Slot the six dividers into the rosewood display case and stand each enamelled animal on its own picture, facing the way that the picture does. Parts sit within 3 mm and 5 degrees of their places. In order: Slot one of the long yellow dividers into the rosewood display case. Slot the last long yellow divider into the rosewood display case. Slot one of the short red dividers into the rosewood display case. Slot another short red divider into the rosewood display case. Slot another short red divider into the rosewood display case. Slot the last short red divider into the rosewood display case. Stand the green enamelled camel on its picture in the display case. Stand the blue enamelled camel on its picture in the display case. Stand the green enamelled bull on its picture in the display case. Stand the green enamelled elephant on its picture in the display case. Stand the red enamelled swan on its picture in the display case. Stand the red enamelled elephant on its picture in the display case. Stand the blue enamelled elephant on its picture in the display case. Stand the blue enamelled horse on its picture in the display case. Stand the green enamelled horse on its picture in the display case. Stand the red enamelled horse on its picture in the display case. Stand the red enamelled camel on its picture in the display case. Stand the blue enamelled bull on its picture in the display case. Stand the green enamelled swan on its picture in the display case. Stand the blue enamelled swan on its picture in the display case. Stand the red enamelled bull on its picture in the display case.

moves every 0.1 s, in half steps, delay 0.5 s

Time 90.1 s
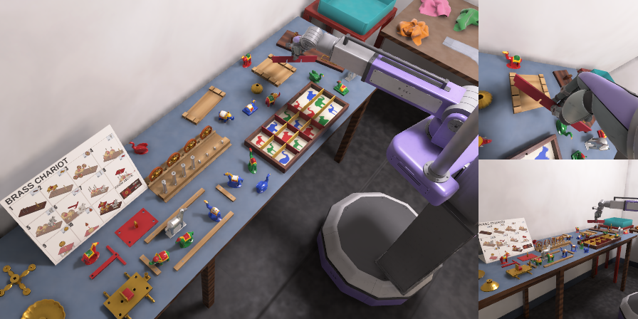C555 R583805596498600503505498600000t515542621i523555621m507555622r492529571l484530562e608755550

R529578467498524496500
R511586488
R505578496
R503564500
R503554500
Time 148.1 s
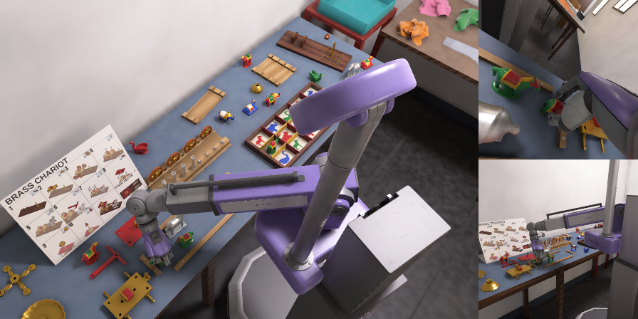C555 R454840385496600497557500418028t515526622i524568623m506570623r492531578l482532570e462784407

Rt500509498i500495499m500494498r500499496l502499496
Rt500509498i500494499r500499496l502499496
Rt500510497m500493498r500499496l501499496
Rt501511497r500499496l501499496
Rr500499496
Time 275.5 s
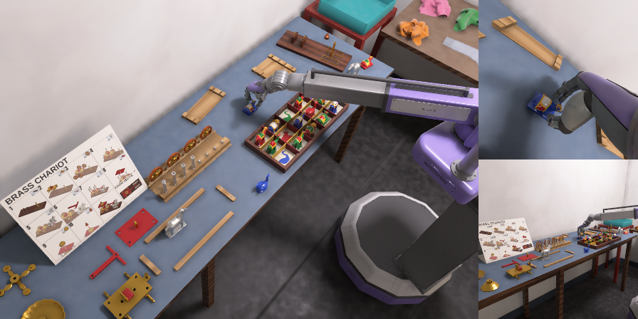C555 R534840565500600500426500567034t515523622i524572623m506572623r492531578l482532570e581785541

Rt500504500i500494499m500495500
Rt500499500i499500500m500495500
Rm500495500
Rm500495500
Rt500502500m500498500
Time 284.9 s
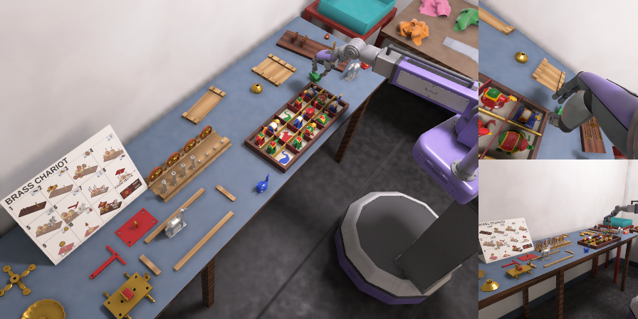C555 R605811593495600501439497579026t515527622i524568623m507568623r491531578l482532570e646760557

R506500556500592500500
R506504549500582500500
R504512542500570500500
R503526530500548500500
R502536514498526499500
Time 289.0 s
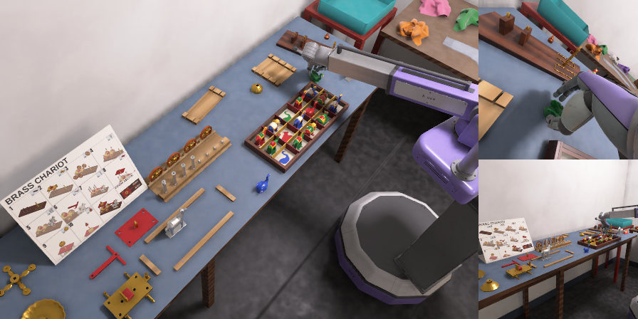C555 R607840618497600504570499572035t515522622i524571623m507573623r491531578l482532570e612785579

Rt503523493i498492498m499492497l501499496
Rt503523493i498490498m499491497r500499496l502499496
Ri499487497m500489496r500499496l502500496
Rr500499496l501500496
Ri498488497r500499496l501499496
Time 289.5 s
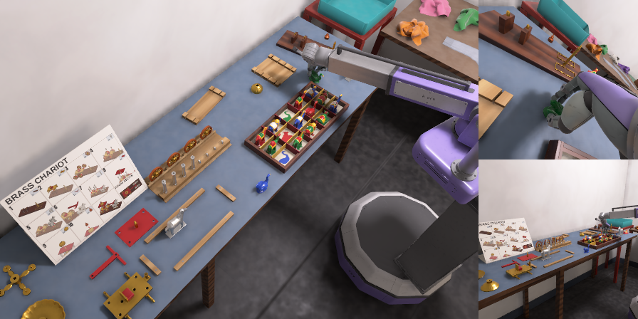C555 R607840618497600504570499572027t515524622i524564623m507568623r491531578l482532570e612785579

Rr500499496l501499496
Rl501499501
hold
hold
Rl501500503
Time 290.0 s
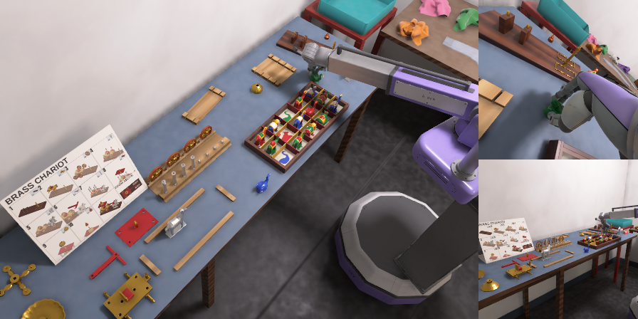C555 R607840618497600504570499572024t515527622i525563623m506568623r492530573l483531564e612785579

Rt502521493
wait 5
R503484500
R501466498
R501446498
R503430500
R503414500
R501404496500498500500
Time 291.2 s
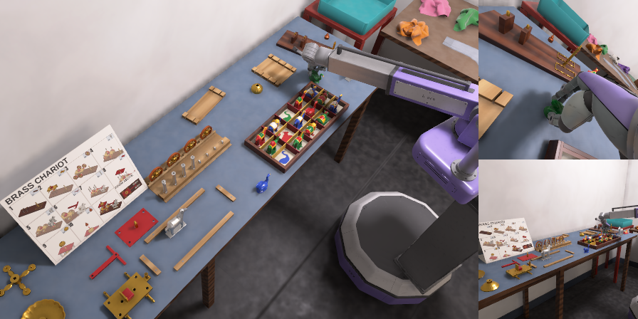C555 R607840618497600504570499572024t515527622i524564623m506567623r492529571l484530562e612785579

R491394479500488500500
R479388455500472500500
R459412421499450502500
R445442396499432502500
R436472377497420500500
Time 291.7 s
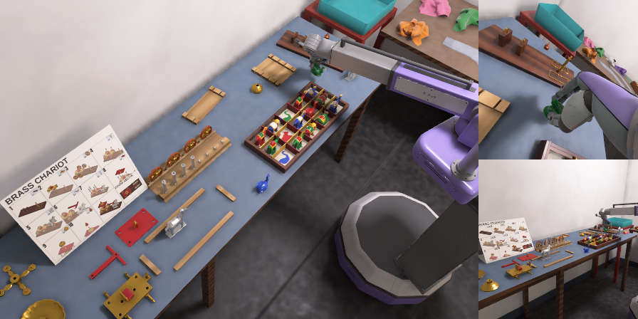C555 R607824618497600504570500572024t515527622i524564623m506567623r492529571l484530562e613769578

R434488373497416500500
R433496372499416502500
R431498373499416502500
R431500373497418500500
R430500375496418502500
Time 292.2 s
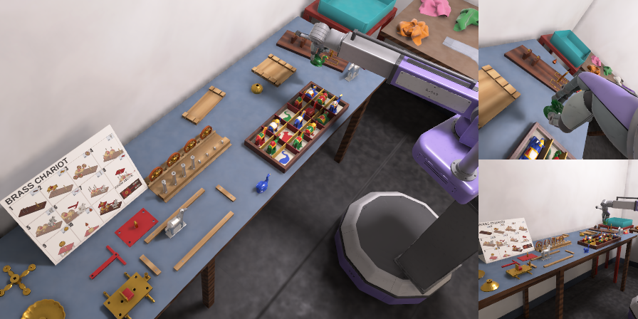C555 R597803601495600502537500593024t515527622i524564623m506567623r492529571l484530562e615753557

R434500383496422502500
R445500398496432502500
R459512421497448500500
R470526443499462502500
R484542468499478502500
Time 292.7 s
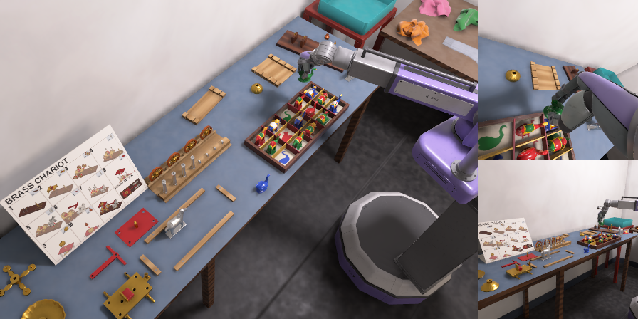C555 R580803568497600497466502594024t515527622i524564623m506567623r492529571l484530562e618752534

R494548488
R501548498
R502542501
R503526502
R504512501
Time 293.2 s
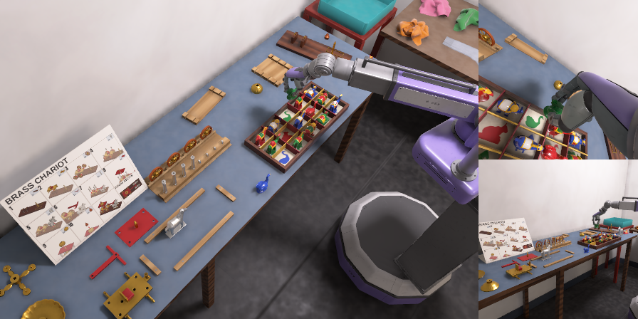C555 R568806547499600495427502568024t515527622i524564623m506567623r492529571l484530562e616756526

R503502500
hold
R502498501
hold
hold
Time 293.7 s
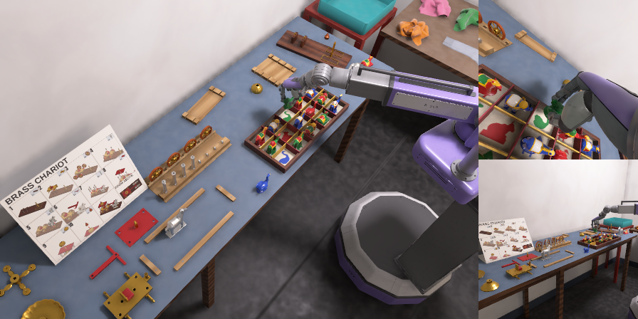C555 R568816547499600495426503567024t515527622i524564623m506567623r492529571l484530562e616764526

R503508500501498498500
R501524498504498498500
R500548500504498498500
R500566500504498498500
R502572501
R503566500
R503550500
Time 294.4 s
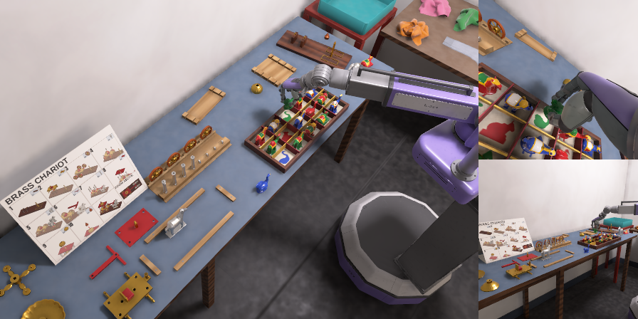C555 R568818547499600495425503566024t515527622i524564623m506567623r492529571l484530562e615766526

R503534500
R503518500
R502506501
R502500501
hold
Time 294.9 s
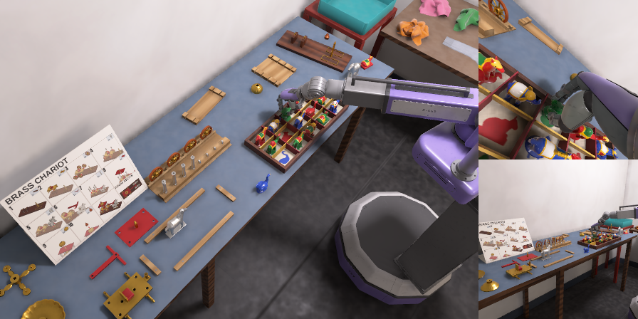C555 R567834547501600497425502566024t515527622i524564623m506567623r492529571l484530562e615780526

hold
Rt501511497i499494499m500495498r500500499l500500501
Rt501500500i500501500m500500501r499500500l501500500
Rt500499500m500501500r500500499l501500500
Ri500501500r500500499l501500500
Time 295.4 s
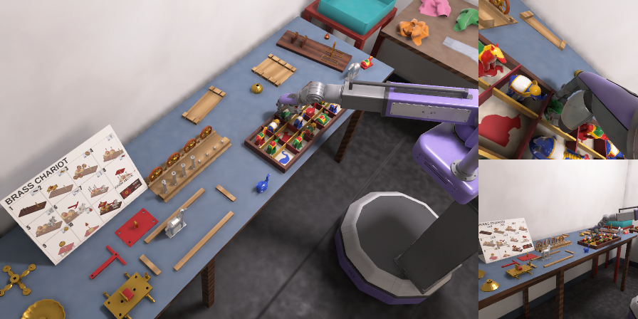C555 R567838547501600497425502566024t515527622i524564623m506567623r492529571l484530562e614782526

R503498500t499500500i500501500m500501499
Rt500499500i500501500
Rt500497500i500503500m500503500
R503498500
Rt500499500m500501500r500500501l500500501
hold
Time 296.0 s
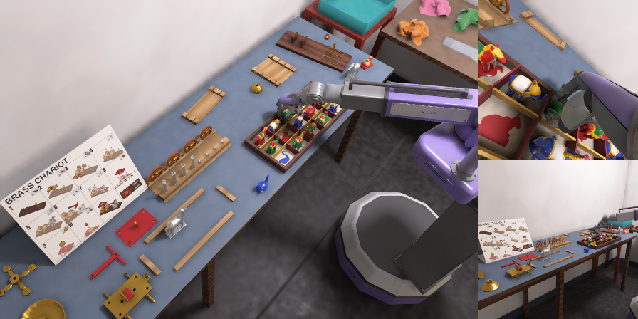C555 R567838547501600497425502566028t515524622i524566623m506569623r492529572l484529562e614782526

Rm500499500
R503490500t500498500
R503476500r500500499
R503456500
R502438501t500501500i500503500r500501502l499501504
R502424501t500502500
R502414501i500502500r499501503
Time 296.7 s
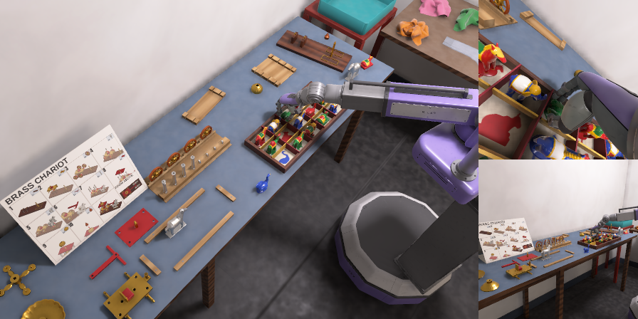C555 R568838547501600497425502566032t515523622i524569623m507571623r492529573l484529563e615782525

R496408482r499501502l500501502
R487406451r500501502l500501502
R474422414499498502500r500501502l500501502
R464458382l500501502
R459486366499498502500l500501502
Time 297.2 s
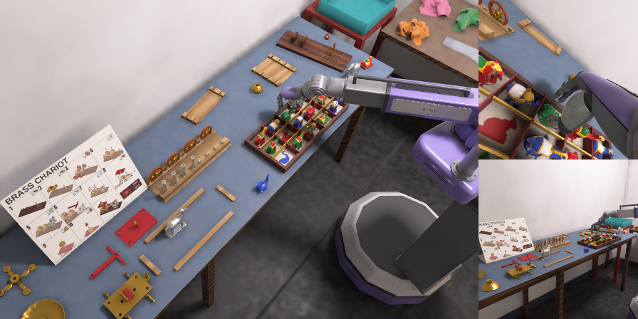C555 R568824547500600497425502566033t515523622i524572623m506571623r492530575l483530566e615769525

R456496359499498502500l500501502
R458498361499496502500l500501502
R458498361
R458498361498498503500
R456498359498498503500
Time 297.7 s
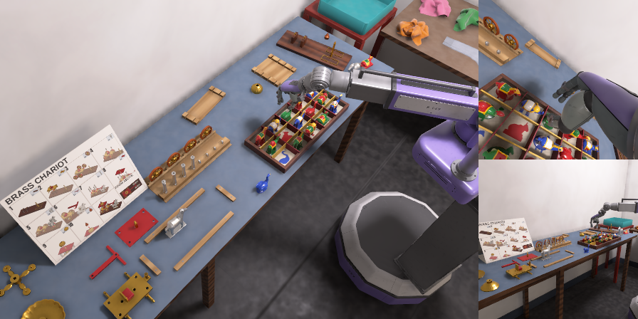C555 R562808528500600497424502565033t515524622i524572623m506571623r491531578l482531569e609757507

R458500361
R459498363499496502500
R460500372
R465504385498498503500
R474518417
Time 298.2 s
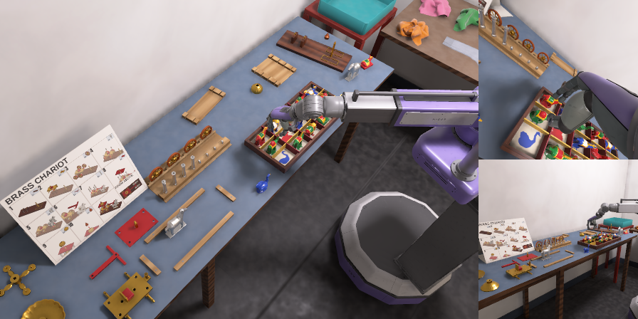C555 R550807492498600497423501564033t515524622i524572623m506571623r491531578l482532570e599757477

R487534456499498502500
R497536488
R503526500
R503510502
hold
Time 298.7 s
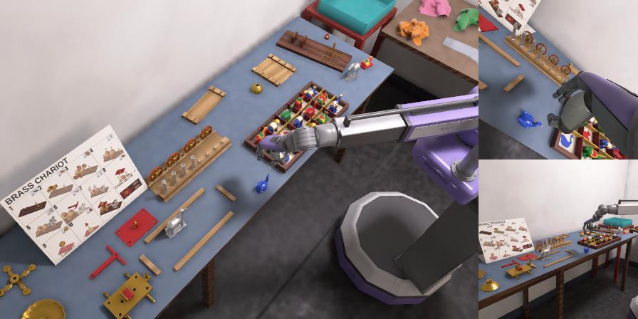C555 R540808460497600496422500562033t515524622i524572623m507571623r491531578l482532570e590758452

hold
hold
hold
hold
R500498503
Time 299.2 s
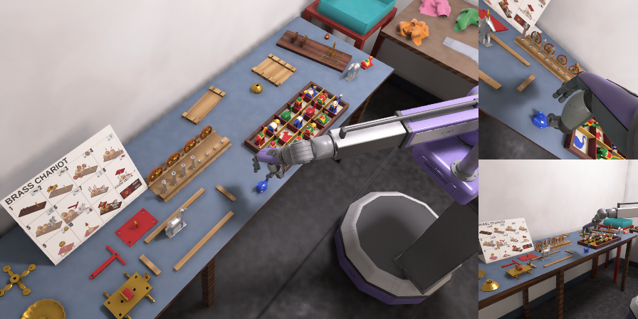C555 R539815456497600496421500562033t515524622i524572623m507571623r491531578l482532570e590763451

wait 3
R502510504500502500500t500497500i500502500m500503500
R502522504500504500500t500496500i500503500m500504500
R501536506500506500500t500497500
R502546504500506500500
R502552504
R502554501
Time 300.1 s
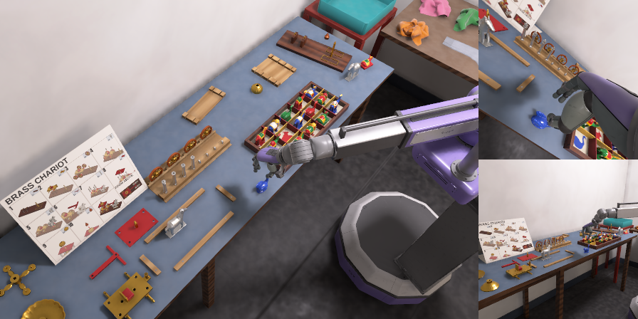C555 R539815456497600496421500562033t515524622i524572623m507571623r491531578l482532570e589764451

R502552501
R502552501
R502546501
R502540501
R502524501
